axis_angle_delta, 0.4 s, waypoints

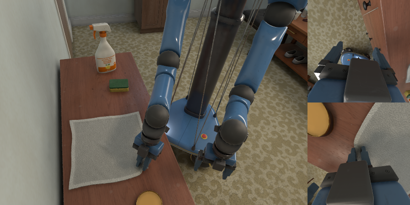R 748 -30 18, 31 -2 -95, -6 -100 0, 18. L 656 200 38, 7 0 -100, 20 -98 2, 94. Camera 1072 121 737, -63 -26 -73, -46 89 8

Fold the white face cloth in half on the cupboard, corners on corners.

right position: -0.1 -0.9 -0.4; rotation: 0.61 0.42 -0.67 0.4; gripper: 0.4
left position: 0.1 0.0 -0.1
